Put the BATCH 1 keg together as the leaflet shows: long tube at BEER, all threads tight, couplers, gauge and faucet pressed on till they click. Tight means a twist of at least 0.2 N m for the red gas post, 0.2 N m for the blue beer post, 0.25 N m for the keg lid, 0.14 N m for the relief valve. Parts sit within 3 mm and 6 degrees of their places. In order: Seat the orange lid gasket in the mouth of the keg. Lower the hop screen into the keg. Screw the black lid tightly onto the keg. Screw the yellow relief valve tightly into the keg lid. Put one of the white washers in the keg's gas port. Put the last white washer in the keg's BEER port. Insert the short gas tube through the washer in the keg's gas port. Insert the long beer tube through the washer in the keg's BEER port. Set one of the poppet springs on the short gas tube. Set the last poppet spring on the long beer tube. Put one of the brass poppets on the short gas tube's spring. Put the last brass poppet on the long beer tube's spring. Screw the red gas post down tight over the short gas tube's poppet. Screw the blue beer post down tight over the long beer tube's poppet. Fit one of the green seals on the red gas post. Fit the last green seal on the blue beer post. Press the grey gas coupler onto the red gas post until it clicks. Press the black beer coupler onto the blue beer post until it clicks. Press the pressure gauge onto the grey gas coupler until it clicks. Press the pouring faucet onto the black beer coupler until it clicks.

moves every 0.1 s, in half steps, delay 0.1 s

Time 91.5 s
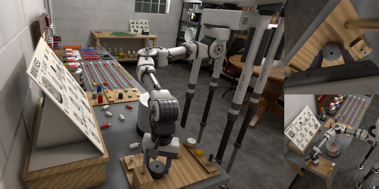C526 R523628361500600500401500514054e512557450

R500500500500500500496
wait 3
R501484502
R500464503500498500500e494474505
R499436508498492501500
R502416517500484500500
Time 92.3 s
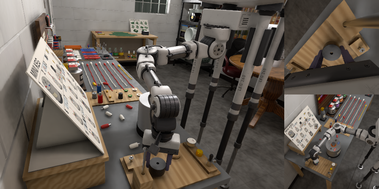C526 R523624361500600500401500513054e512555450

R502404530500476500500
R501402544500468500500e483450541
R502408557500464500500
R504416565503464500500
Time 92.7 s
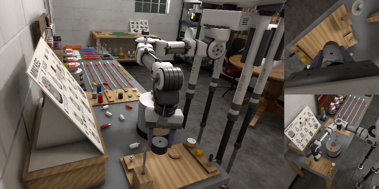C526 R524604368500600499400500494054e509546456

R503426574503464500500e485460566
R504432581501462502500e488462571
R502442588500462500500e490470580
R505450591502464499500
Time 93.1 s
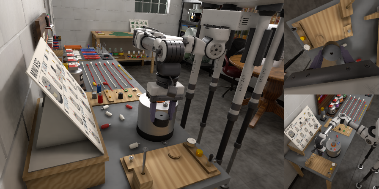C526 R524588386499600499406499465054e505536474

R503458592502464499500
R503466590502464499500
R502474588503462500500
R503480582503462500500e506498577
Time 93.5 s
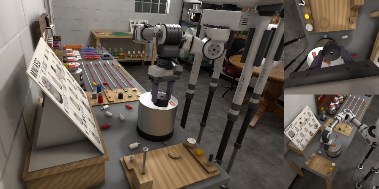C526 R525580402500600499416500445054e504534487

R503488577500464500500e510500573
R502496570500464500500
R503502558502464499500
R501508547502466499500e512496548
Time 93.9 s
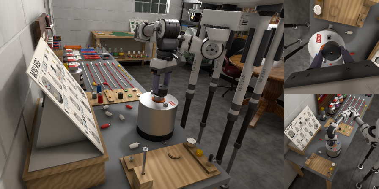C526 R525578417500600499434499425054e506535503

R502516533500476500500e513484539
R501518523500486500500e511482531
R501514510
hold
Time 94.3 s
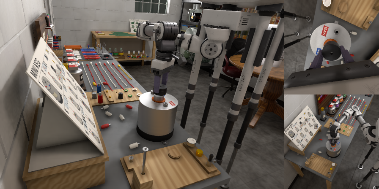C526 R526581424500600500446500416054e509534512

hold
hold
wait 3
R501506504
R501512507
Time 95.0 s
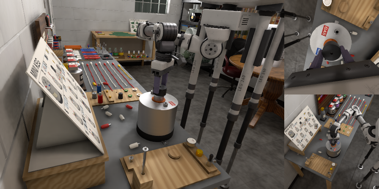C526 R526582423500600500446500416054e509534512

R500512506
R500508503
R500508500
R500510500
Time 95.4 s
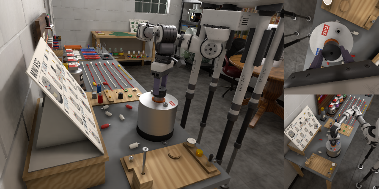C526 R526584424500600500446500416054e509535513

R500508500
hold
hold
hold
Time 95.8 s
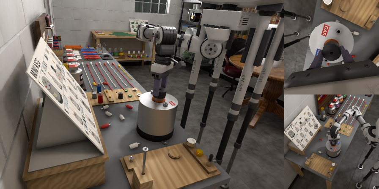C526 R526585424500600500446500416054e509536513

R500498500
R500496503
R498498504
R500500503
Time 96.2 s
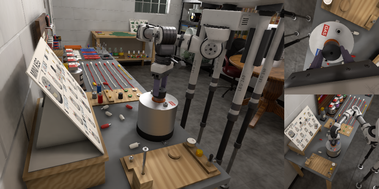C526 R526585424500600500446500416054e509536513

R500500500
hold
R500502500
hold
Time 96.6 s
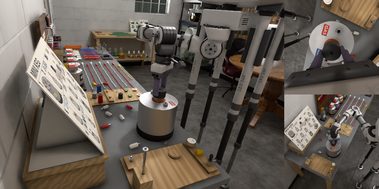C526 R526585425500600500446500416054e509536513

R500502500
hold
hold
R500506500
R500510500
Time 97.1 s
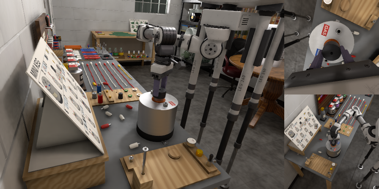C526 R526585425500600500446500416054e509536513

R500508500
R500504500500508500500
R500504500500544500506
R500504500500586500500e503480503
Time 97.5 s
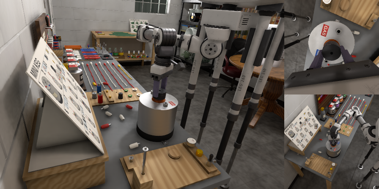C526 R526586424500600500442500419054e509537513

R500504500500610500500
R500504500500616500500
R500504500502616499500e503478503
R500504500500616497500
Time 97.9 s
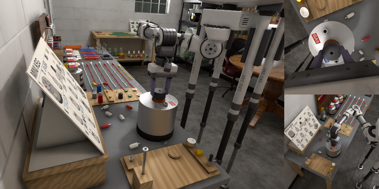C526 R526586425500600500402500480054e509533513

R500504500499616498500e505474503
R500504500500616497500
R500504500500616497500e506472500
R500504500499616498500
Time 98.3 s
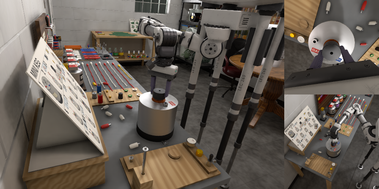C526 R526587424499600500418499557054e510528514

R500502500499616498500
R500502500499616498500e508470501
R498502501499616498500
R498502501499616498500
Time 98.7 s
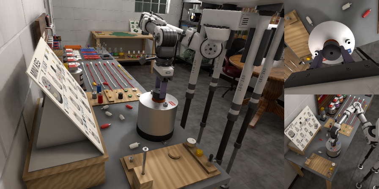C526 R526587424500600501495499600054e512520513

R498502501499616498500e510470502
R498502501499616498500
R498502501500616500500e513464500
R500502503500608500500
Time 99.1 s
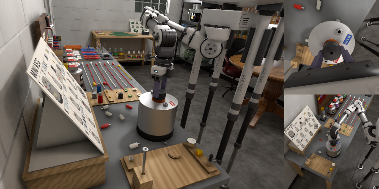C526 R526587424500600500561500579054e513515513

R500502503500570500500
R500502503500528500500
R500502503500506500500
hold
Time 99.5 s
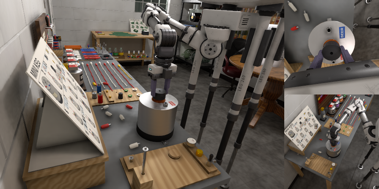C526 R526587424500600500588500548054e515511513

hold
R500502503500500500510
R500502503500500500509
hold
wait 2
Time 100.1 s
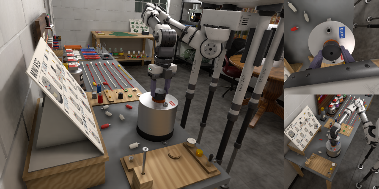C526 R526587425500600500588500547062e515511513

hold
R500500500500492500500
R500500500500454500500e496508498
R502500499500414500500
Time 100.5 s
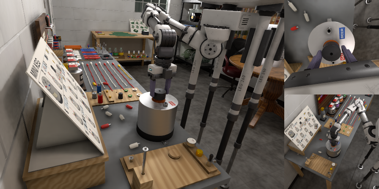C526 R526587425500600500582500557063e514512513

R500500497500392500500
R500500500500388500500e490534501
R499500498498388501500
R500500500498388501500e493530501
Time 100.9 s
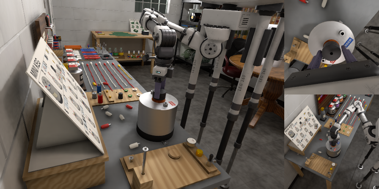C526 R526587424500600500528500596063e513517513

R500500500500388500500
R500500500500386500500e493526498
R500500500500386500500
R500500500500386503500
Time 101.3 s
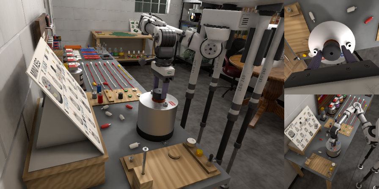C526 R526587424500600500442500582063e511525514

R500500500500388503500e494528500
R500500500500388500500
R502500499500388500500e496522498
R500500500500388500500
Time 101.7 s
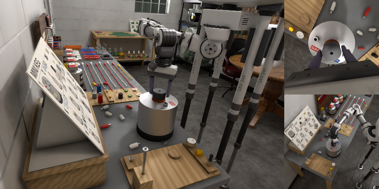C526 R526587424500600500403500526063e510530514

R500500500501386502500e496516495
R500500500501386502500
R499500498498388501500e499516498
R500500500498388501500
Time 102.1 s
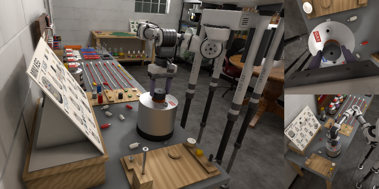C526 R526587424500600500414500449063e509534513

R500500500500388500500
R500500500501386502500e496520495
R500500500501386502500
R500500500498388501500e500510500
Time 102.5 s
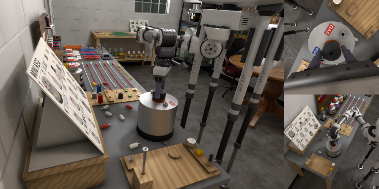C526 R526587424500600500487500401063e508539512

R500500500500388500500
R498498501500388500500
R500500500500386500500e499516496
R502502499498394501500
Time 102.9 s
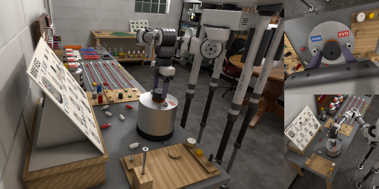C526 R526587424501600500553500415063e508542512

R500500500498432501500
R500500500500472500500
hold
R500500500500500500487
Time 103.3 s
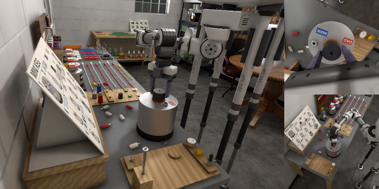C526 R526587424501600500582499443063e508544512

hold
hold
hold
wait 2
R500500500500508500500
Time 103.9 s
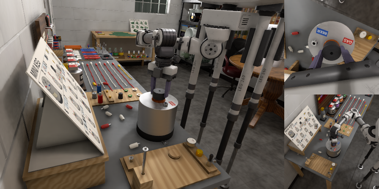C526 R526587424500600500582499443054e508544512

R500500500500544500500
R500500500500586500500e501482502
R500500500500610500500
R500500500502614499500
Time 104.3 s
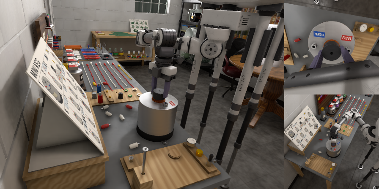C526 R526587424500600500554500416054e508542512

R500500500502614499500e500484500
R500500500499614498500e503480503
R500502500500614500500
R500502500500614497500e503480500
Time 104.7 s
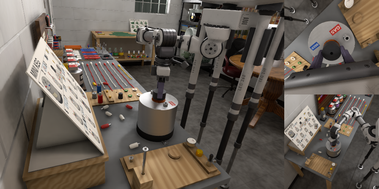C526 R526587424500600500487500401054e508539513

R500502500500614497500
R500502500500614500500
R500502500502616499500e503476500
R500502500500616497500
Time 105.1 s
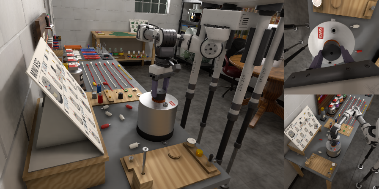C526 R526587424500600500414499449054e509534513

R500502500500614497500
R500502500500614497500e503480500
R500502500500614497500
R500502500500614497500e504476502
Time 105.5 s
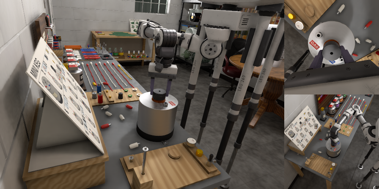C526 R526587424499600500404499528054e510529513

R500502500499614498500
R500502500499614498500e507474505
R500502500499614498500
R500502500499616498500e508470503
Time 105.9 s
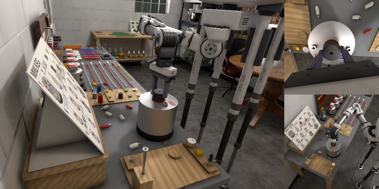C526 R526587424499600501453499588054e511524513

R500502500499616498500
R500502500499614498500
R500502500499614498500e510472502
R501502502499614498500
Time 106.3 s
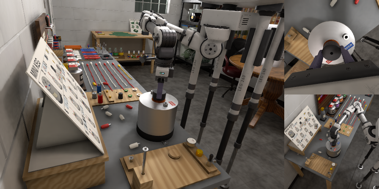C526 R526587424500600501522499598054e512520513

R501502502500614500500
R501502502500606500500e510468496
R501502502500570500500
hold
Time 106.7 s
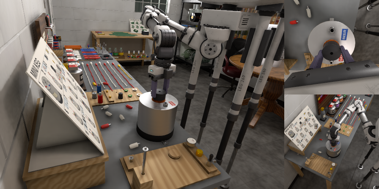C526 R526587424500600500588500547054e514512513

hold
R501502502500500500500
hold
hold
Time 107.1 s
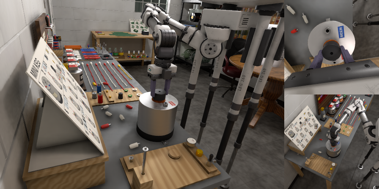C526 R526587424500600500591500542054e514512513

R501502502500498500510
R501502502500498500508
hold
hold
R500500500500492500500
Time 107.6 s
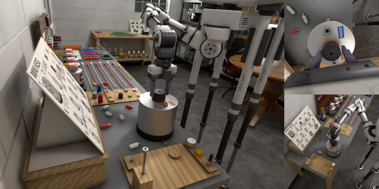C526 R526588424501600500591500542062e514512513

R499500498500456500500
R499500498498414501500e493524501
R500500500498390501500
R500500500501386502500
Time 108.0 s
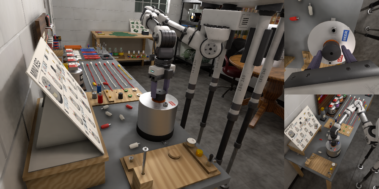C526 R526588424500600500560500580062e513516514

R500500500501386502500e490532501
R500500500500386500500
R500500500500386500500e493528504
R499500498500386500500
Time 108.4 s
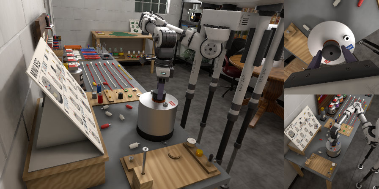C526 R526588425500600500483500599062e511523514

R500500497498386501500e494524500
R500500500500386500500
R500500500500384500500
R500500500500384500500e495526497
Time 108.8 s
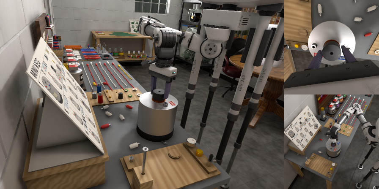C526 R526588424500600500423500564062e510527514

R500500500498386501500
R500500500500386503500e497516500
R500500500500386503500
R500500500501386502500e496520495
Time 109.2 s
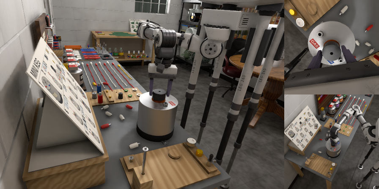C526 R526588424500600500402500479062e509533513

R500500500500386500500
R500500500500386500500e499514498
R500500500500386500500
R500500500501386502500
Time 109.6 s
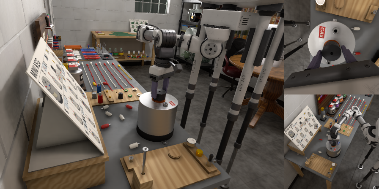C526 R526588424500600500448500415062e509537513

R500500500498386501500e499520496
R500500500498386501500
R500500500500386500500e499512498
R500500500501386502500
